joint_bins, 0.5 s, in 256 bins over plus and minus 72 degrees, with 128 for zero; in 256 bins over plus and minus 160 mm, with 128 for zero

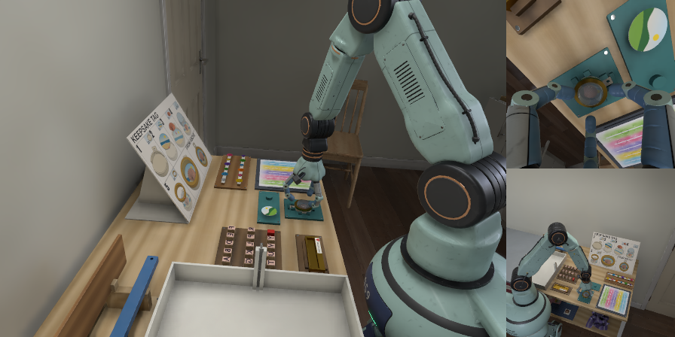R joints 57 32 124 16 21 -11, 201 -344 35, 1 -1 -100, 49 -87 1, 58, tips 0 -34 137, 34 19 141, -33 19 141. Torso joints 296. Base. Camera 359 504 601, 1 -88 -48, -100 -4 6

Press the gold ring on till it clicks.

124 105 141 102 115 158 134 128 123 131 128 128 128 128 128 128 128 128 128 128
